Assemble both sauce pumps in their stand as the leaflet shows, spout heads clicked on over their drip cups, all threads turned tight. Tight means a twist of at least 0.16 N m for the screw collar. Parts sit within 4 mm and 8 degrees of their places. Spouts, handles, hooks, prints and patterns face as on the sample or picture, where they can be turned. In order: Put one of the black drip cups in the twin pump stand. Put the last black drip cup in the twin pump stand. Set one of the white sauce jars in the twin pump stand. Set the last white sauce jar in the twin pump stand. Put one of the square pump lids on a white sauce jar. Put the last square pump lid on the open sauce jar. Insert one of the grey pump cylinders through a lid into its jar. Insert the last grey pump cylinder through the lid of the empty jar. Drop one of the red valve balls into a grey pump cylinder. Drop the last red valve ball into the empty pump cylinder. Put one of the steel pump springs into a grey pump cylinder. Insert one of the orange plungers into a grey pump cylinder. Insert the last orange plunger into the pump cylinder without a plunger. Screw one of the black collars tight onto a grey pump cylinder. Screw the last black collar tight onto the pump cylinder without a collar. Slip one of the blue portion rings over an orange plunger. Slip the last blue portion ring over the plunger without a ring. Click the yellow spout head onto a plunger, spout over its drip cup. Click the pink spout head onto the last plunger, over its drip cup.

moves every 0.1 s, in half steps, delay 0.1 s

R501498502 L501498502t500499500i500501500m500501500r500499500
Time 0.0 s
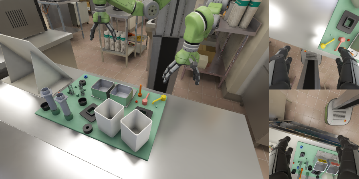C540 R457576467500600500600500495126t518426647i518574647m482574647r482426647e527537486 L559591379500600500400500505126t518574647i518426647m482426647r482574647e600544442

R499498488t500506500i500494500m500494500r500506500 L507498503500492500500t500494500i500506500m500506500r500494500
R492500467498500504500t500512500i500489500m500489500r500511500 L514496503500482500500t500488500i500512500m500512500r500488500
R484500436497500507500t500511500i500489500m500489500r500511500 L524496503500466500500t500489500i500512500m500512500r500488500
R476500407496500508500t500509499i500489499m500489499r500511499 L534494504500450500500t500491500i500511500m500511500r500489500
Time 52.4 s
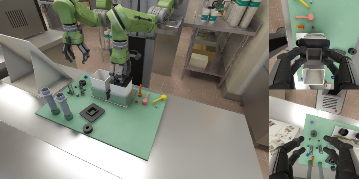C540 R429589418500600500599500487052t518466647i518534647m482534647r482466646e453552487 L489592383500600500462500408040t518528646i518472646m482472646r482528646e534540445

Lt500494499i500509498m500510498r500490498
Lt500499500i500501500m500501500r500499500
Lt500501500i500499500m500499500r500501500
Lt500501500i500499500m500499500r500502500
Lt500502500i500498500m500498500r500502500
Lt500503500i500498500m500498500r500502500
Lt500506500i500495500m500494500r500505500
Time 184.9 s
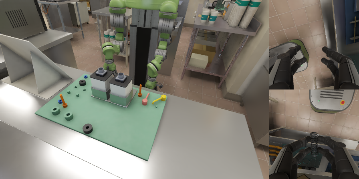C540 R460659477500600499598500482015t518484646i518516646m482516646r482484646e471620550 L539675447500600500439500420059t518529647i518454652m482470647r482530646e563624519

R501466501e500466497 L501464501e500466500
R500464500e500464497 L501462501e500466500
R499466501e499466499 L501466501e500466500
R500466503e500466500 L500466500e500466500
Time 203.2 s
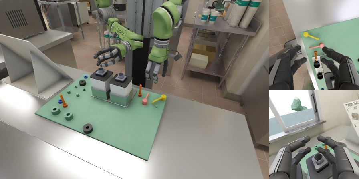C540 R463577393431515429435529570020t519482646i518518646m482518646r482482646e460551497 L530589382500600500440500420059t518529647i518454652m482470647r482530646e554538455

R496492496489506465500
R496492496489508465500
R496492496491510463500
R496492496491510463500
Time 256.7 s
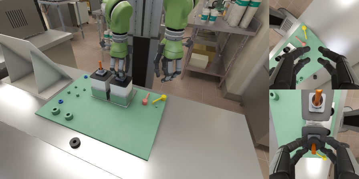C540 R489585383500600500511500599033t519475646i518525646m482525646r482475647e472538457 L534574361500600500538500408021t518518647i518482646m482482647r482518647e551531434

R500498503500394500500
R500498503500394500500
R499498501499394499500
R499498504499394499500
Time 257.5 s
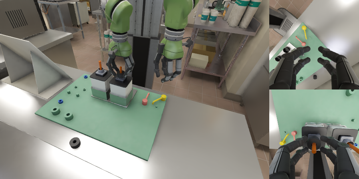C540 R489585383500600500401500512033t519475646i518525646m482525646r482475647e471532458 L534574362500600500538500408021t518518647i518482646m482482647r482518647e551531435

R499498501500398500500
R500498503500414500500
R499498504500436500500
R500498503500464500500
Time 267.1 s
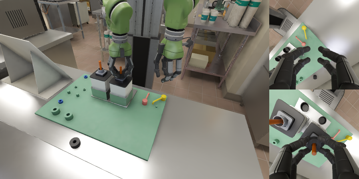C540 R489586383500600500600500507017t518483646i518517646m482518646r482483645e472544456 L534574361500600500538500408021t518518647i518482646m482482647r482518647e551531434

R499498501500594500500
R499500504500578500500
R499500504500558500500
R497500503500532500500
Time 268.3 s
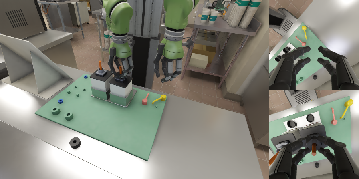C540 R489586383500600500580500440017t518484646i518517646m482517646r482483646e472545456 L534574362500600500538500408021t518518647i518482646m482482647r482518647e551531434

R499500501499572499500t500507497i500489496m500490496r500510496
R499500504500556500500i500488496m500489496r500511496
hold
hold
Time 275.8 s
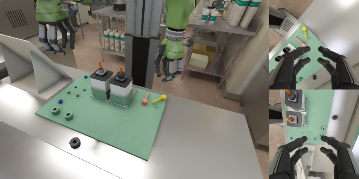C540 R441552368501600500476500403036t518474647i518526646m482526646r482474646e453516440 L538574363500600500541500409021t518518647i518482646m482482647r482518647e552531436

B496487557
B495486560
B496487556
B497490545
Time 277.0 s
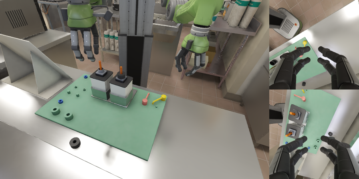C540 R464552359501600500498500400036t518474647i518526646m482526646r482474646e461516431 L560574374500600500560500420021t518518647i518482646m482482647r482518647e558531449

R499522503e500524496 L499522503e500522496
R501538502e501540497 L500538500e501538497
R501548502e501548497 L500548500e501548497
R501550502e501550497 L501550502e501550497
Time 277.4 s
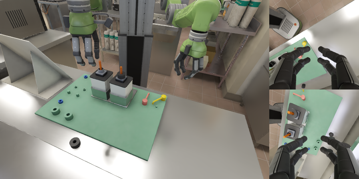C540 R464559359501600500498500400036t518474647i518526646m482526646r482474646e461524431 L560582374500600500560500420021t518518647i518482646m482482647r482518647e558539449

R499544503e501544497 L499542503e501546497
R498530504e500532496 L499530503e501534497
L499512503e501518497
R499500503 Le501506497
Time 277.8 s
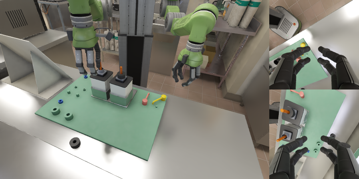C540 R464566359501600500498500400036t518474647i518526646m482526646r482474646e461530431 L560589374500600500560500420021t518518647i518482646m482482647r482518647e558545449

hold
hold
hold
R494504490500490504500t500494500i500506500m500507500r500494500 L499500503
R488512472500476512500t500493500i500507500m500508500r500493500e503492475
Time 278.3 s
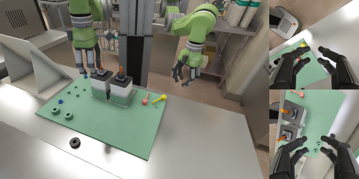C540 R464566359500600500499500400037t518474647i518526646m482526646r482474646e461531430 L560588374500600500560500420021t518518647i518482646m482482647r482518647e558546449

R480522452497462518500e508488467
R472528435494450525500e510492463
R468532426491440527500e510504466 Le501500497
R466532422486436527500
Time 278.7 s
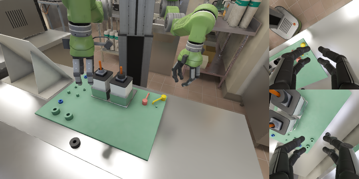C540 R459571347486599497529501404050t518467647i518533646m482533646r482467646e463529423 L560589374500600500560500420021t518518647i518482646m482482647r482518647e558546449

R463532422484434527500
R462534423480434524500
R460538424476434522500
R462542427475438520500
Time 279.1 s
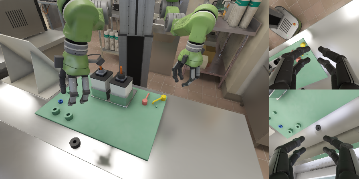C540 R451579329475594476570501428050t518467647i518533646m482533646r482467646e462535420 L560589374500600500560500420021t518518647i518482646m482482647r482518647e558546449

R469562442477452516500
R478584460482466509500
R488600481490482504500
R498602497
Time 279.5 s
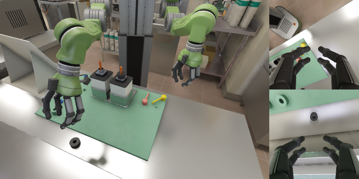C540 R445593317477587457588500453050t518467647i518533646m482533646r482467646e459543421 L560589374500600500560500420021t518518647i518482646m482482647r482518647e558546449

R499598503
R500588504
R500564504
R500542504
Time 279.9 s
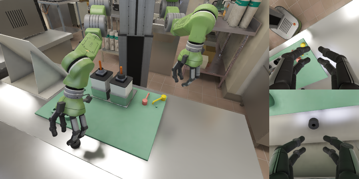C540 R445613317477587457589501454050t518467647i518533646m482533646r482467646e459547421 L560589374500600500560500420021t518518647i518482646m482482647r482518647e558546449

R499518503
hold
hold
R500498504
hold
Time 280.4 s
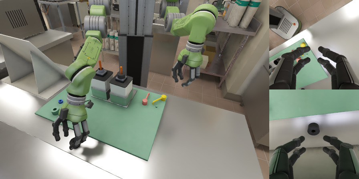C540 R445617317477587456589500454050t518467647i518533646m482533646r482467646e459547420 L560589374500600500560500420021t518518647i518482646m482482647r482518647e558546449

R500508504
R499524506
R499534506498498501500
R500530504
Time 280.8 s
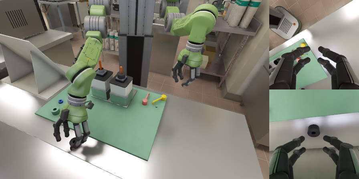C540 R445620317477587456589500454050t518467647i518533646m482533646r482467646e459548420 L560589374500600500560500420021t518518647i518482646m482482647r482518647e558546449

R500518504
hold
R500500504
hold
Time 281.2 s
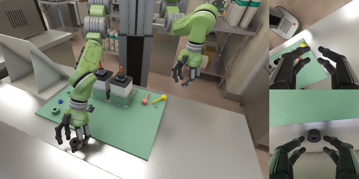C540 R445624317477586455589500455050t518467647i518533646m482533646r482467646e459548420 L560589374500600500560500420021t518518647i518482646m482482647r482518647e558546449

hold
R499500503t500505500i500495500m500495500r500505500
R499504503i500491500m500490500
Rt500505500i500496500m500495500
Rt500505500i500496500m500496500r500505500
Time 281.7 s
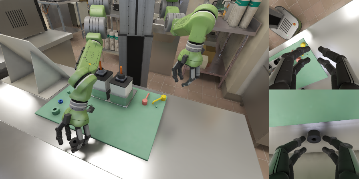C540 R445625317477586455589500455041t518471647i518528646m482528646r482470646e459548419 L560589374500600500560500420021t518518647i518482646m482482647r482518647e558546449

Rt500505500i500497500m500497500r500505500
hold
Rt500506498i500491498m500491498r500508498
Rt500513495i500481494m500483494r500517494
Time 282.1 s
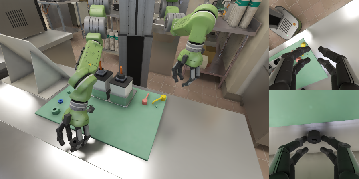C540 R445625317477586455589500455036t518475647i518527646m482524646r482475646e459548419 L560589374500600500560500420021t518518647i518482646m482482647r482518647e558546449

Rt500516494i500475491m500479492r500521492e500488493
R499488503t500514495i500478492m500487495r500513495e500478493 L501488502e500488496
R499472503t500514496i500479494m500495499r500505499e499466494 L501472502e500474496
R499456503t500510497i500485496m500504503r500496503e501460497 L499456503e500460496
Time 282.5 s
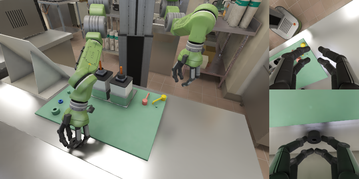C540 R445624317477586455589500455033t518476646i518525646m482506640r482493640e459544419 L560587374500600500560500420021t518518647i518482646m482482647r482518647e558543449

R500446504t500508499i500488498m500507504r500492504e499456498 L499448503e500454496
R500446504t500506499i500491499m500509504r500491504e501452497 L500450504e500452496
R500456504t500505499i500493499m500509503r500491503e500448493 L499458503e501456497
R500472504t500504499i500494499m500507502r500493502e499456491 L499472503e501468497
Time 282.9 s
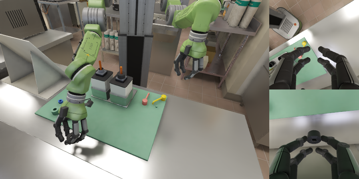C540 R445613317477586455589500455034t518475647i518526647m482514644r482485644e459535419 L560577375500600500560500420021t518518647i518482646m482482647r482518647e558533449

Rt500503499i500495499m500506501r500494501e500478493
Ri500496499
Rm500503501r500497501
Rr500498500
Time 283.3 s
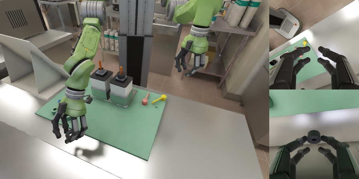C540 R445611317477586455589500455035t518475647i518526647m482520646r482479646e459533419 L560575374500600500560500420021t518518647i518482646m482482647r482518647e558532449

R499496503t500505499i500493498m500499500r500502500
R499490503i500492498m500497499r500503499
R499472503
R501450506m500499500r500501500
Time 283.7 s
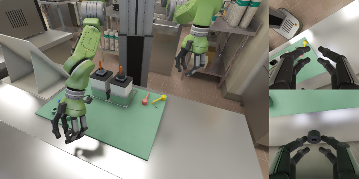C540 R445611317477586455589500455035t518475647i518526647m482520646r482479646e459533419 L560575374500600500560500420021t518518647i518482646m482482647r482518647e558532450

R503428512t500504499i500494499m500501500r500499500
R505418527500498500500i500495499m500502501r500498501
R510424555500494500500t500503499i500496499m500503500r500497500
R520438582502490499500
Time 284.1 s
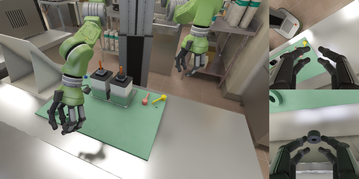C540 R446595321478586455590500456035t518475647i518526647m482520646r482479646e459537429 L560575374500600500560500420021t518518647i518482646m482482647r482518647e558532450

R524448596502488499500i500496499m500502500r500498500
R524456600500486500500t500505499i500493498m500498500r500502500
R524460600500486500500t500508498i500488497m500492498r500508498
R524460600503486501500t500511497i500485495m500489497r500511497
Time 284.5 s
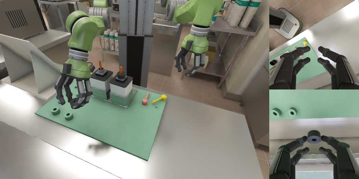C540 R451584340482586452593499464035t518475647i518526647m482521646r482478646e460545449 L560574375500600500560500420021t518518647i518482646m482482647r482518647e558532449

R523460599503488501500t500509497i500487496m500493498r500507498
R523460599500488500500t500508498i500489497m500499500r500501500
R524460600502486499500t500506498i500492498m500504501r500496501
R524460600503486501500t500505499i500493499m500506502r500494502
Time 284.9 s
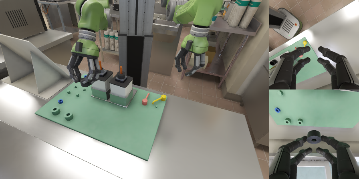C540 R456576361487586451596499473034t518475647i518525646m482513644r482486644e460547467 L560575374500600500560500420021t518518647i518482646m482482647r482518647e558532449

R524460600503488501500t500504499i500494499m500506502r500494502
R523464599502488499500i500495499r500495501
R521472591502488499500t500503499i500495499m500503501
R518486576500490500500i500496499r500498500
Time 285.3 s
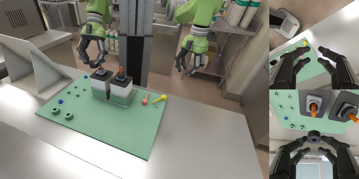C540 R461567382492586450598499483035t518475647i518526647m482519646r482479646e459546484 L560575375500600500560500420021t518518647i518482646m482482647r482518647e558532449

R513506551501494502500t500504499i500495499
R505518527503496501500t500506499i500492498m500498499r500503500
R502516511t500508498i500489497m500495498r500506499
R502510503
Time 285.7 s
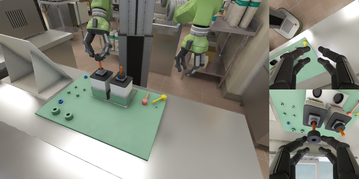C540 R463569391494586450599500487035t518475647i518526647m482520646r482480646e458546492 L560574375500600500560500420021t518518647i518482646m482482647r482518647e558532449

Rt500506499i500491498m500498500r500501500
Rt500505499i500493499m500502501r500498501
Rt500504499i500494499m500503501r500496501
Ri500495499m500504501r500496501
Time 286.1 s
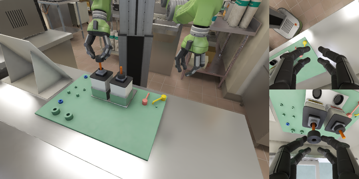C540 R464570391494587450599500487035t518475647i518526647m482517645r482482646e458546492 L560575374500600500560500420021t518518647i518482646m482482647r482518647e558532449

R499500503t500503499i500495499
R498506504i500496499m500503501r500497500
R498514504
R499520503
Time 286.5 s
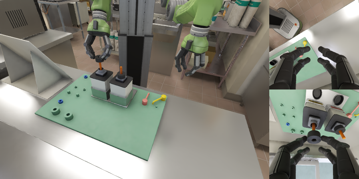C540 R463571391494587451599500487035t518475647i518526647m482521646r482478646e458547493 L560575375500600500560500420021t518518647i518482646m482482647r482518647e558532449

R499528503t500504499i500495499m500499500r500501500
R500538504t500505499i500493498m500498499r500503500e498506515
R501540502i500492498m500497499e497504514
R501532502i500493499
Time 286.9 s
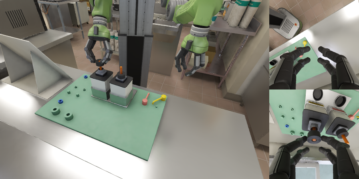C540 R463576391494587451599500487035t518475647i518526647m482521646r482478646e457548494 L560574375500600500560500420021t518518647i518482646m482482647r482518647e558532449

R499520503t500504499i500494499m500501500r500499500
R499508503i500495499
Rt500503499r500498500
Ri500496499m500502500r500498500
